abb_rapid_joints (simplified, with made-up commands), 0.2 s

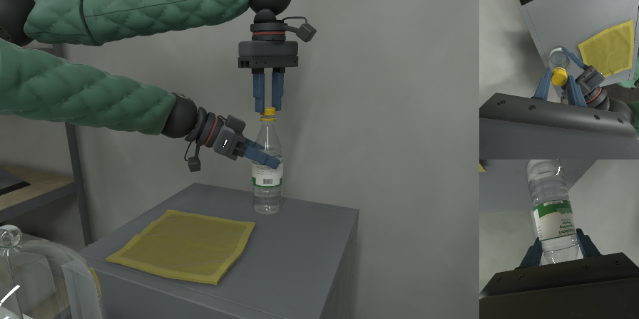R joints 53 -18 -71 30 -22 -49 90, 1014 275 118, 89 -7 -46, 8 100 0, 62. L joints 56 19 -38 55 41 -97 128, 1012 274 226, 0 0 -100, -93 -36 0, 30. Torso joints 870. Camera 815 -400 327, 19 94 -29, 98 -20 -2
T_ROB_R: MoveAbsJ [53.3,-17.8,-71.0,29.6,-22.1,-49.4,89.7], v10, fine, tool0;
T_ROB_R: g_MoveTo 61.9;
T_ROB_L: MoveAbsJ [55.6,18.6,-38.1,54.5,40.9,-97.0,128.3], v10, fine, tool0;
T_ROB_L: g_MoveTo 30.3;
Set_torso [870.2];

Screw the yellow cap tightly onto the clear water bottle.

T_ROB_R: MoveAbsJ [53.4,-17.8,-71.0,29.4,-22.1,-49.4,89.7], v10, fine, tool0;
T_ROB_R: g_MoveTo 55.9;
T_ROB_L: MoveAbsJ [55.9,18.9,-39.1,54.4,41.7,-96.4,128.6], v20, fine, tool0;
T_ROB_L: g_MoveTo 20.4;
